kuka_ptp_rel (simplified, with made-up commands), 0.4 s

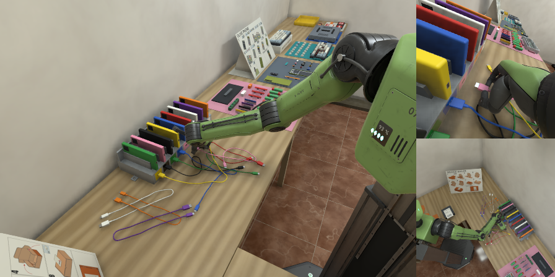R joints 9 37 61 -85 131, 363 -587 18, 19 -17 -97, -73 -68 -2, 3, tips 19 33 106, 18 59 108, 7 45 62, -10 44 55. Torso joints 818. Base. Camera 517 272 789, -18 -76 -63, -97 25 -2

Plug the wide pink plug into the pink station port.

PTP_REL {A1 5.96, A2 -0.02, A3 -8.96, A4 4.13, A5 -4.46}
GRIP(0.0)
